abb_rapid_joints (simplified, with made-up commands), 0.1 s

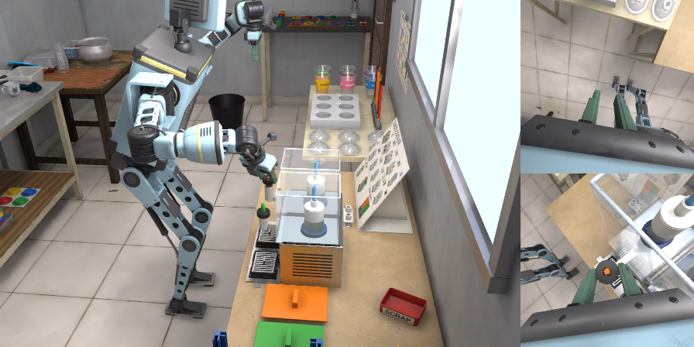R joints 110 84 -85 94 114 -73 -56, 477 -463 255, 23 45 -86, 89 -46 0, 39. L joints 143 70 -83 125 120 -111 62, 333 318 419, 0 0 -100, 0 -100 0, 25. Torso joints 434. Base. Camera 666 -1913 1109, -13 86 -50, 99 13 -3
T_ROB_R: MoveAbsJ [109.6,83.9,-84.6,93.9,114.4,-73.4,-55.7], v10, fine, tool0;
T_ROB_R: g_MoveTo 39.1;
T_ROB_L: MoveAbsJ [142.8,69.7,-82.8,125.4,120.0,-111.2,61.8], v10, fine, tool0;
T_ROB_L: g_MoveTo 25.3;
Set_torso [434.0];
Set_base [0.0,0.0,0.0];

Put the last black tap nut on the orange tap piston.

T_ROB_R: MoveAbsJ [108.1,84.0,-85.1,94.0,114.3,-71.5,-56.5], v150, fine, tool0;
T_ROB_R: g_MoveTo 29.3;
